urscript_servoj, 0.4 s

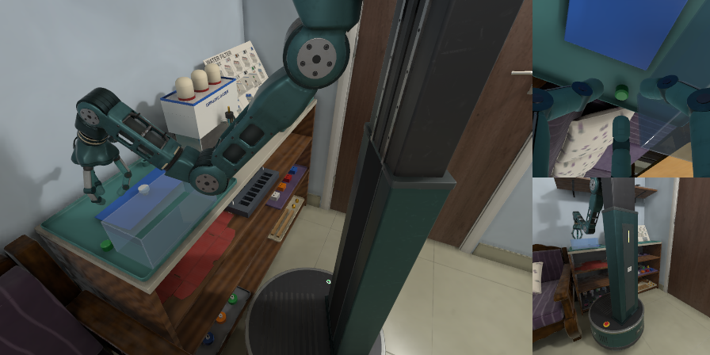R joints 1 33 101 -10 -96 -154, 581 0 903, 3 16 -99, -89 46 4, 40, tips 0 -28 152, 25 14 152, -25 14 153. Torso joints 609. Base. Camera 127 516 1362, 6 -79 -61, -100 -6 -2
servoj([0.0108, 0.5827, 1.7545, -0.1662, -1.6836, -2.6918])
rq_move(186)
set_thumb([0.000, -0.028, 0.152])
set_index([0.025, 0.014, 0.152])
set_middle([-0.025, 0.014, 0.153])
set_torso([0.609])
set_base([0.000, 0.000, 0.0000])

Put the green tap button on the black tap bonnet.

servoj([-0.1050, 0.5788, 1.6421, -0.0699, -1.5792, -2.8315])
rq_move(185)
set_middle([-0.024, 0.014, 0.153])
set_base([0.000, 0.000, -0.0002])
